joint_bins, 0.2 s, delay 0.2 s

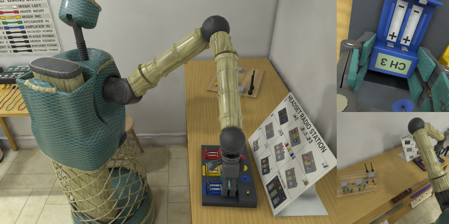R joints 154 46 -119 108 56 -60 -88, -157 -825 48, 2 0 -100, 92 39 2, 56. Torso joints 512. Base. Camera -880 -1000 901, 71 41 -57, 47 -88 -5

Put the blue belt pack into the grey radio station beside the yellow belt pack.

128 128 128 128 128 128 128 104 128 128 128 128
